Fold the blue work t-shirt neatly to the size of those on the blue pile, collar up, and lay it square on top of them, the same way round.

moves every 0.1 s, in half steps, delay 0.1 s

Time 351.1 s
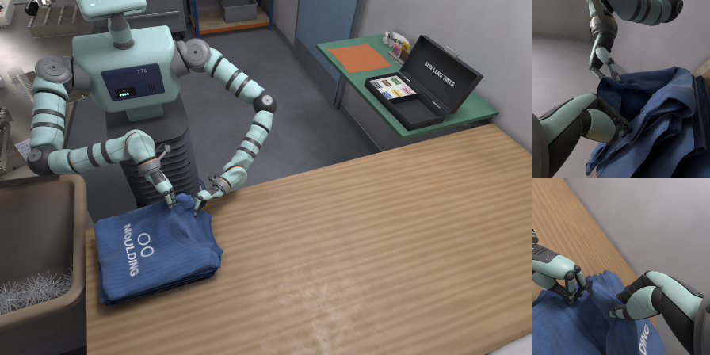C549 R436706404512598483557479420001t513530606i518544606m504544607e343681423 L450727408455564438538577551000t511459602i517464603m503460605e507685505

L495482505
L495482507502500502500
L494484509
L492488512
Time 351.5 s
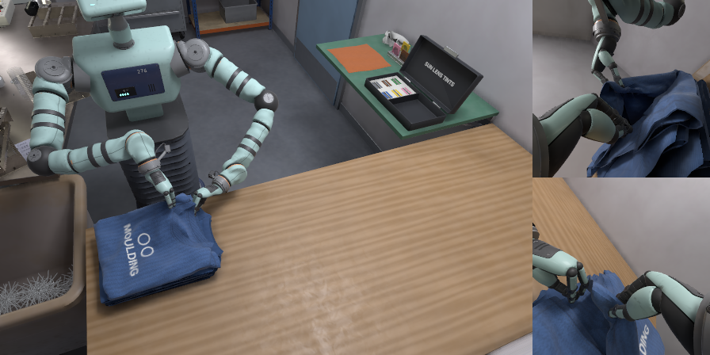C549 R436706404512598483557479421001t513530606i518544606m504544607e343681423 L449724409454564439538577552000t511459602i517464603m503460605e508683506

L489492518500498500500e502504512
L484494525500496500500
L483496529500496500500
L483498529500496500500
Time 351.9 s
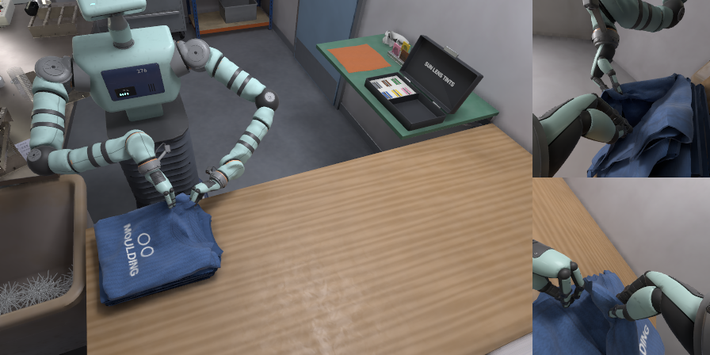C549 R436706404512598483557479421001t513530606i518544606m504544607e343681423 L447724413455565438537576553000t511459602i517464603m503460605e509685510

L487498521
L492502512
L493506507t503493497i500503499m500502498
L495510505t502496498i501501500m500501499
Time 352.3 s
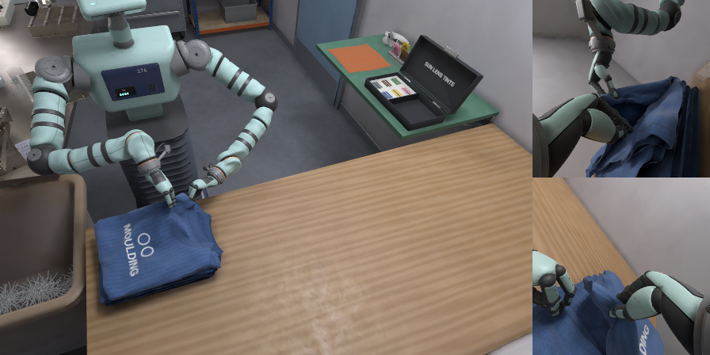C549 R436706404512598483557479421001t513530606i518544606m504544607e343681423 L445724417456565438536576553000t511459602i517464603m503460605e509689515

L496510503t501498499i501499500m500500499
L496510503t500499499m500501500
L496510503t501493497i499506497m501506498
L498510500t504480489i497515492m501510495
